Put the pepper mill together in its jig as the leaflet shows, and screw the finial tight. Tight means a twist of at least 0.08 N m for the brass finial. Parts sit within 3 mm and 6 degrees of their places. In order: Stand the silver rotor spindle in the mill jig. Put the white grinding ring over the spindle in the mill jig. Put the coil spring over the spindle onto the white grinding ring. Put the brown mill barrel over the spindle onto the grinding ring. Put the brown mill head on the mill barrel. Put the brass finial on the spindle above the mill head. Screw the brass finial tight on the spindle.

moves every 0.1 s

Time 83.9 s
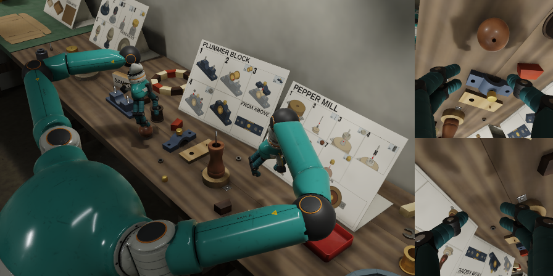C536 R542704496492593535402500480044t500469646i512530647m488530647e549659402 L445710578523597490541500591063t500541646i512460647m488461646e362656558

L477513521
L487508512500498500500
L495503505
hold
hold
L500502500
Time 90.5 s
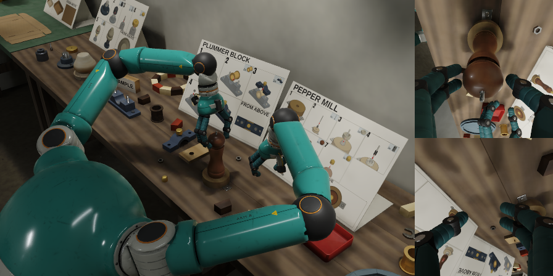C536 R542704496493593535402500480044t500469646i512530647m488530647e549659402 L505693519516596479577501563062t500540646i512461647m488460647e426647556

L500498500
L500486500
L500473499501500499500t500496500i500503500m500503500
L498467499502499499500t500488500i500512500m500512500
L494468501502498500500t500488500
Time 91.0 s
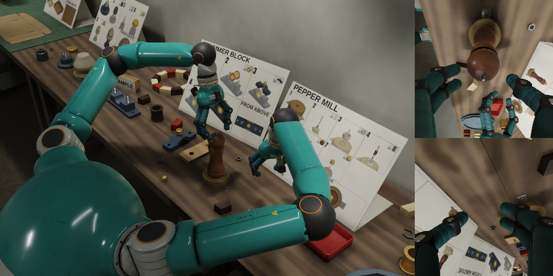C536 R542704496493593535402500480044t500469646i512530647m488530647e549659402 L505683518517597480577500564058t500538646i512462647m488463647e426643554

L482484505503493502500t500488500i500512500m500512500
L467504508504488504500t500492500i500508500m500508500
L455521508505485505500t500496499i500504499m500503499
L450532506505484506500t500498500i500503500m500502500e460503512
L451538501504484506500t500498500i500502500m500502500e464504509
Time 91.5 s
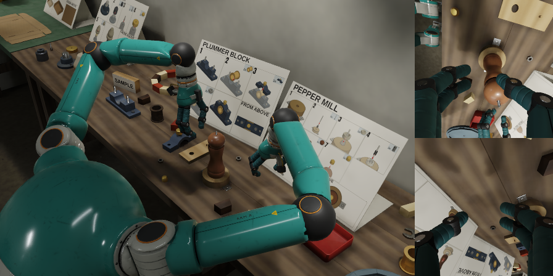C536 R542704496492593535402500480044t500469646i512530647m488530647e549659402 L487687522513599491561499579034t500526645i512475646m488475646e411641558

L453542497504484507500t500494499i500505499m500505499e470505507
L458544493504484507500t500499500i500501500m500501500
L465542490503485507500t500496499i500504499m500503499
L475535490502487506500t500500501i500501501m500501501
L485526492501490505500t500498500i500501500m500501500
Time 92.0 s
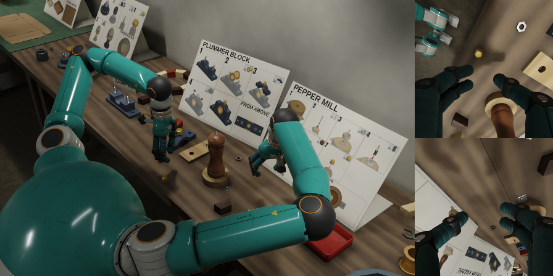C536 R542704496492593535402500480044t500469646i512530647m488530647e549659402 L465709519503600500537499593026t500521645i512478646m488478646e401645561

L493514495501494503500t500501501m500501501
L498505499i500501500
hold
hold
L500511500
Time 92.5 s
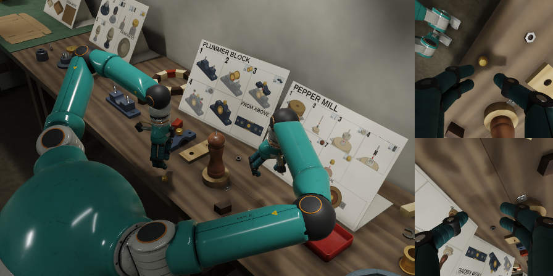C536 R542704496493593535402500480044t500469646i512530647m488530647e549659402 L463713518500600501532499595026t500522646i512479647m488479647e403646561

L499524500
L499530500e505508503
L499529500
L500523500
L500518500t500495500i500504500m500505500
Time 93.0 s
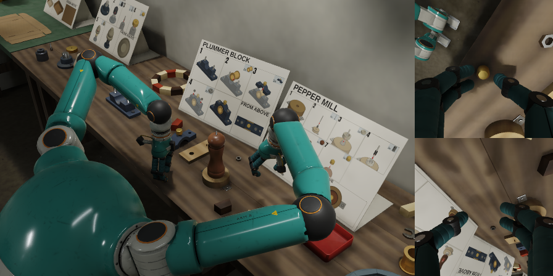C536 R542704496493593535402500480044t500469646i512530647m488530647e549659402 L463727518500600501532499595026t500522646i512479647m488479647e406650563

L500510500t500494500i500505500m500506500
L500504500t500494500i500505500m500506500
L500501500t500494500i500505500m500506500
L500501500t500494500i500505500m500506500
L500501500t500499500i500505500m500506500
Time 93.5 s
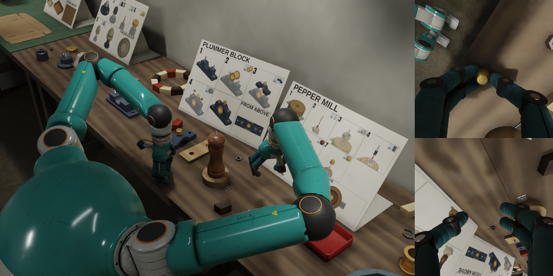C536 R542704496493593535402500480044t500469646i512530647m488530647e549659402 L463730518500600501532499595012t500515646i512485647m488486647e406652563

Lt500497498i500502499m500502499
Lt500493497i500504498m500504498
Lt500489496i500506498m500505497
L500498500t500490496i500506497m500506497
L501487500499497500500i500507497m500507497
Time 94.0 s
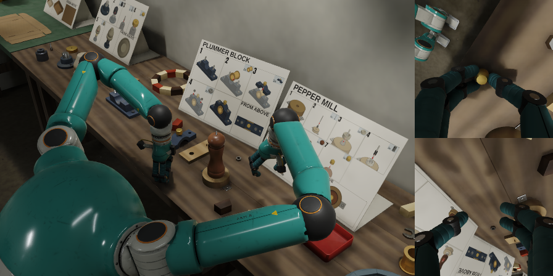C536 R542704496492593535402500480044t500469646i512530647m488530647e549659402 L463730518500600501532499595010t500513645i512485647m488488647e406652563

L503474500500492500500i500508497
L509460499500482500500
L516451499500473500500
L522447499500469500500e509474487
L525447499500467500500e513473485
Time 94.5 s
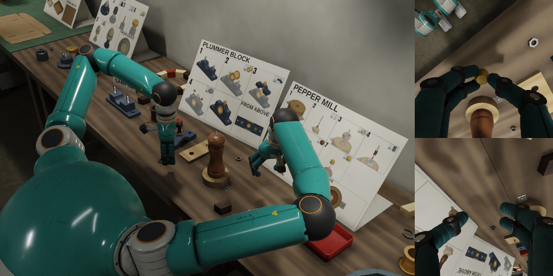C536 R542704496493593535402500480044t500469646i512530647m488530647e549660402 L469708517500600500495500600009t500513645i512485646m488488646e407642559

L527448500500467500500e516475484
L530450500500467500500
L536455501500469500500
L541460502500471500500
L544473503500475500500
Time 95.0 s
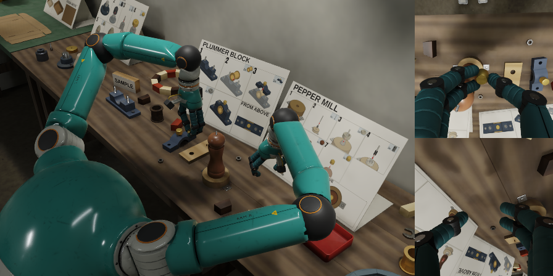C536 R542704496493593535402500480044t500469646i512530647m488530647e549659402 L488681518500600500439500579009t500513645i512485646m488488646e420630549

L545485502500481500500
L538495502500488500500
L527501501500493499500
L514502501501497499500
hold
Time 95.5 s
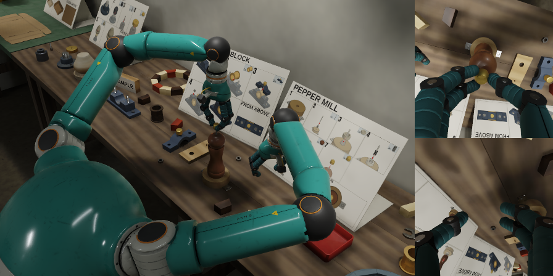C536 R542704496493593535402500480044t500469646i512530647m488530647e549659402 L505678518500600500423500564009t500513645i512485646m488488646e434630541

hold
hold
hold
hold
L500502501499500500500
L500504502498500500500
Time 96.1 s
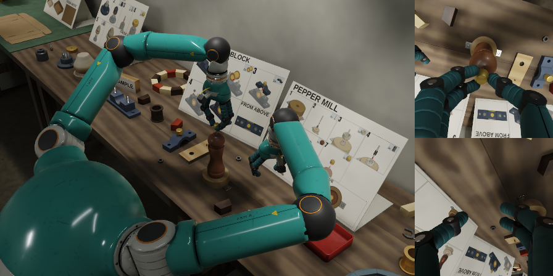C536 R542704496493593535402500480044t500469646i512530647m488530647e549659402 L505678518500600500423500564009t500513645i512485646m488488646e434630541

L500506502498500500500
L500506501498500500500
L500505500
L500505500
L500506500
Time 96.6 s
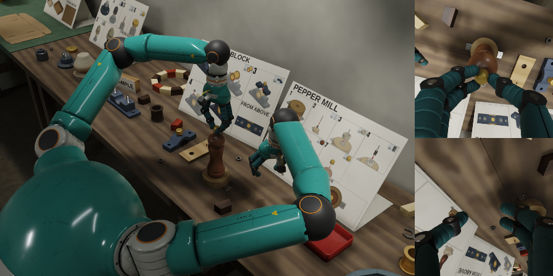C536 R542704496492593535402500480044t500469646i512530647m488530647e549659402 L505681519500600497423502564009t500513645i512485646m488488646e433632543

L500506500
L500505500
hold
L500500500
hold
hold
L500500500
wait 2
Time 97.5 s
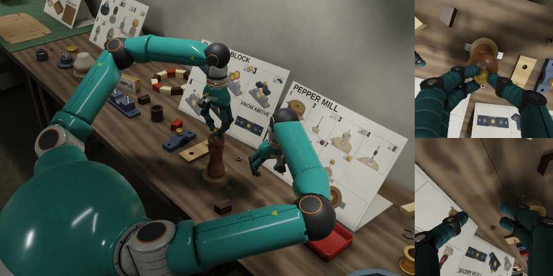C536 R542704496492593535402500480044t500469646i512530647m488530647e549659402 L505683519500600497423502564009t500513645i512485646m488488646e434632543

L501500501500525500500
L501500501500549500500
L502500500500558500500
L502500500500558500500
L502500499500559500500
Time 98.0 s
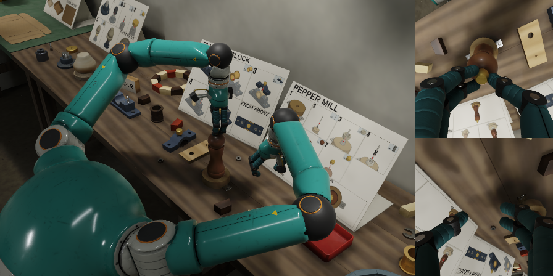C536 R542704496493593535402500480044t500469646i512530647m488530647e549659402 L506683519498600498492501600009t500513645i512485646m488488646e437637545

L501500499500559500500
L501500499500559500500e504506501
L501500499500559500500
L500500499500559500500
L500500499500559500500
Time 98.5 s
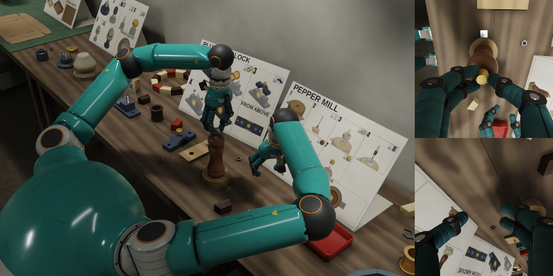C536 R542704496493593535402500480044t500469646i512530647m488530647e549659402 L506683518498600501586501551009t500513645i512485646m488488646e439642546

L500499499500559500500e501503501
L500500498500559500500e498498500
L499500498500559500500
L498499499500559500500t500492497i500509496m500506498e499504503
L498500500500559500500e496498502
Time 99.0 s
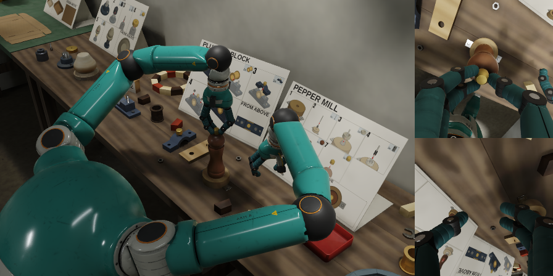C536 R542704496492593535402500480044t500469646i512530647m488530647e549659402 L506683518500600503584502445009t500513645i512485646m488488646e439644547

L498500500500559500500
L498499500500559500500e500504503
L499499501500559501500
L499500501500558500500
L499500501500558500500
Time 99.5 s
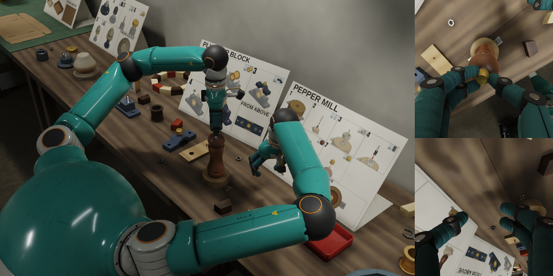C536 R542704496492593535402500480044t500469646i512530647m488530647e549659402 L505683518503600502488502401009t500514645i512486646m488488646e438646549

L498499501500559500500e499502502
L499500501500559500500e497498501
L500500502500559500500
L500499502500560500500e501506502
L500499502500559500500
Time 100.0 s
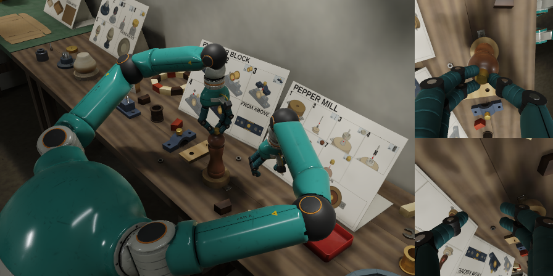C536 R542704496493593535402500480044t500469646i512530647m488530647e549659402 L505683518503600499405502468009t500514645i512486646m488488646e438649550

L501500502501554500500t500494498i500506498m500504499
L501500500502533501500t500498499i500502499m500501499e503501498
L501501498502506502500t500501500i500499500m500499500e502492495
L501501498501477502500t500502500i500498500m500498500e499488495
L501500498501456500500t500503500i500497500m500497500e496486496
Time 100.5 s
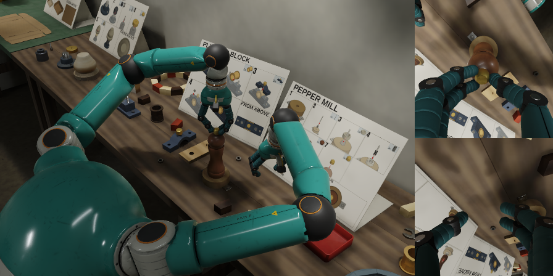C536 R542704496492593535402500480044t500469646i512530647m488530647e549660402 L505683518500600500400500502013t500515646i512484646m488487647e439648549

L500500499500447500500t500503500i500497500m500497500e492480495
L500500499500444500500
L500500499500444500500i500501500
L501500499500445500500m500498500e496490496
L501500500500445500500i500501500
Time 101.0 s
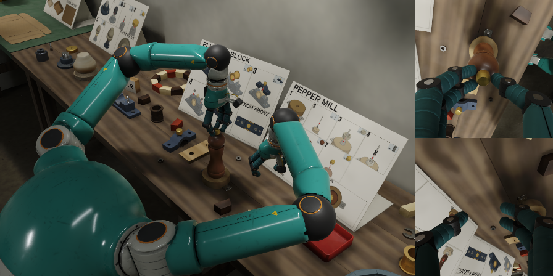C536 R542704496492593535402500480044t500469646i512530647m488530647e549660402 L505683518500600500446500416018t500518646i512483646m488483647e437640546

L500500500500444499500t500501500
L500500500500445500500e496490496
L501500500500444500500i500499500
L501500499500445500500
L501501500500445500500
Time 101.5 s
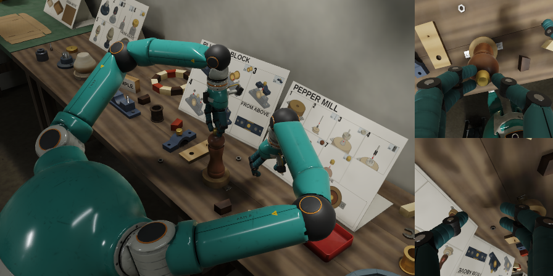C536 R542704496493593535402500480044t500469646i512530647m488530647e549660402 L506683518500600500546500411020t500519646i512482646m488482647e435635544

L500500500500444500500
L500500500500445500500
L500500500500445500500
L500500500500445501500
L500500500500444501500e498487491
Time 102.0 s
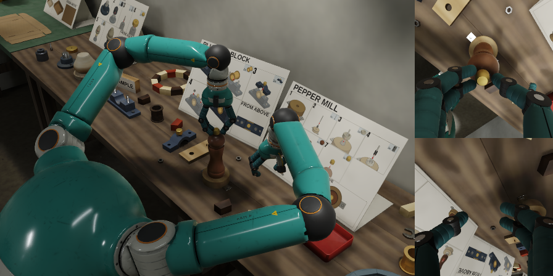C536 R542704496492593535402500480044t500469646i512530647m488530647e549660402 L506683518500600500600500496020t500519646i512482646m488482647e434631541

L500500501501444500500
L500500500501445500500
L500501500500445500500
L500500501500445500500e499496497
L499500500500444500500
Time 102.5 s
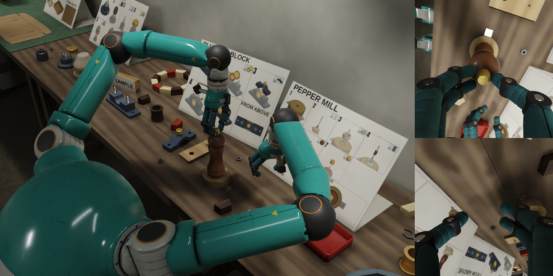C536 R542704496492593535402500480044t500469646i512530647m488530647e549659402 L506683518501600500553499585020t500519646i512482646m488482647e433625538

L499500501500445501500e500501501
L499499500500445501500e500501501
L499500501501445500500e500502502
L499500500501445500500
L499501499500444500500
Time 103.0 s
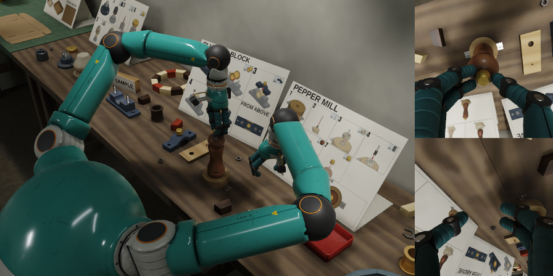C536 R542704496492593535402500480044t500469646i512530647m488530647e549660402 L505683519500600500454500589020t500519646i512482646m488482647e432625538

L500500498500448500500t500495500i500503500m500505500
L500500499500466500500t500494500i500504500
L500500500500486500500m500505500
Lt500499499i500501500m500501499
Lt500496498i500501499m500504498
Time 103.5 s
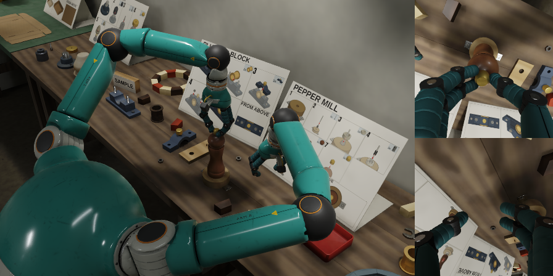C536 R542704496493593535402500480044t500469646i512530647m488530647e549659402 L505683519501600500416500554013t500516646i512485646m488485647e431622535

Lt500493497i500503499m500506498
Lt500492497i500504499m500506498
L500500500500504500500t500491496i500505498m500507497
L500500500500525500500t500490496i500507498m500509497
L501499501500547500500t500492497i500505498m500507498
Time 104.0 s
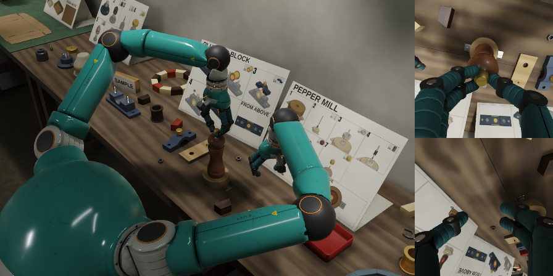C536 R542704496493593535402500480044t500469646i512530647m488530647e549659402 L505684518500600500432500574010t500514645i512486646m488487646e432623536

L501499501500556500500
L501499501500558500500t500491497i500506498
L501499500500559500500t500490496i500507497m500508497
L501499500499559500500t500489495i500508497m500509496e503510507
L500499500499559500500
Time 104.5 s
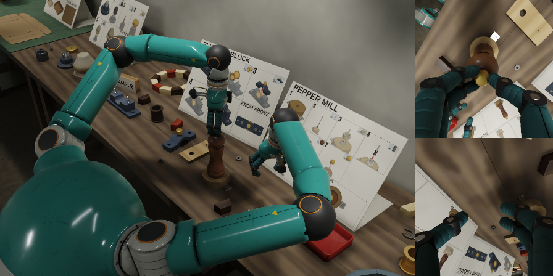C536 R542704496493593535402500480044t500469646i512530647m488530647e549659402 L506684519500600500535500594009t500513645i512486646m488487646e434630541

L500499500500559500500t500488495i500509497m500510496
L500499499500559500500
L501499499500558499500e504509504
L501499500500558499500
L500499499500559500500
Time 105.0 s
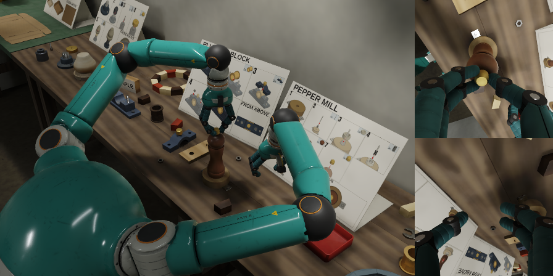C536 R542704496492593535402500480044t500469646i512530647m488530647e549660402 L506684518500600500599500510009t500513645i512486646m488487646e436636544

L500499499500559500500
L500500499500559500500e503508503
L499500500500559500500
L499499500500559500500
L499499500500559500500
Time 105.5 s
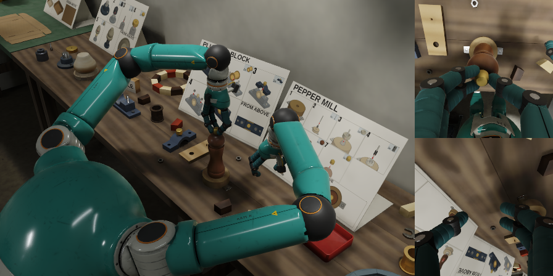C536 R542704496493593535402500480044t500469646i512530647m488530647e549660402 L506684518500600500553500415009t500513645i512486646m488487646e438642547

L499499500500559500500e502507503
L499499500500559500500
L499499500500559500500
L499500501500559500500e502507502
L500500501500559500500e498498500
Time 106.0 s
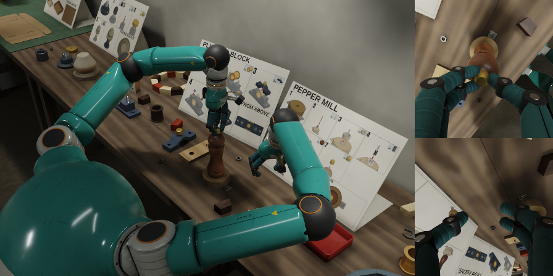C536 R542704496492593535402500480044t500469646i512530647m488530647e549659402 L505684518500600500447500415009t500513645i512486646m488487646e439646548

L499500501500559500500
L499500500500559500500
L500500501500559500500e503506501
L501500501500555500500t500491497i500507498m500507498
L500500500500533500500t500497499i500502499m500502499
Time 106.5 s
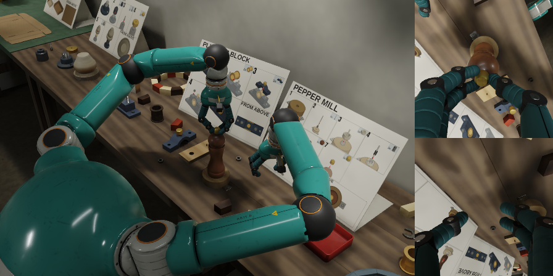C536 R542704496492593535402500480044t500469646i512530647m488530647e549660402 L505684518501600500400501502010t500514645i512486646m488487646e439648549

L500500499501506501500t500501500i500499500m500499500e498494498
L500500499501476501500t500502500i500498500m500498500e495485496
L500499499500453500500t500503500i500497500m500497500
L500500499500444499500
L501501500500443500500e496491497
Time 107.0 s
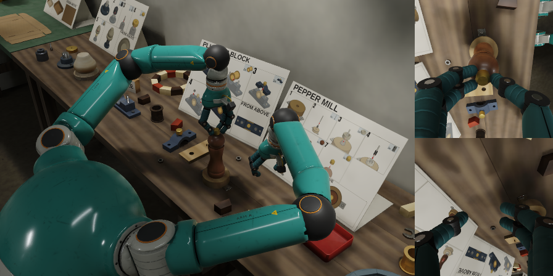C536 R542704496492593535402500480044t500469646i512530647m488530647e549659402 L505684518500600501420500441017t500517646i512483646m488484647e438644548

L501500500500442500500i500501500
L500499499500443500500i500501500
L500500499500442500500e497490496
L501501500500442500500t500501500
L501500500500442499500i500499500m500499500
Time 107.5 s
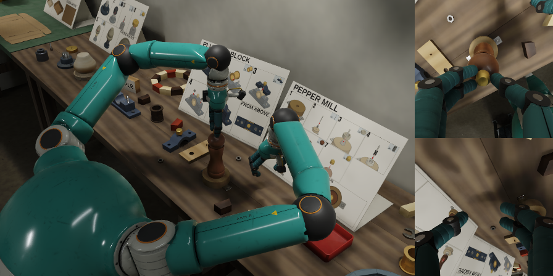C536 R542704496492593535402500480044t500469646i512530647m488530647e549659402 L505684518500600500516500401017t500518646i512484646m488483647e437638545

L501500500500442499500e496488495
L500500500500443500500t500501500
L500500500500443500500
L500500500500443500500
L500500500500443500500
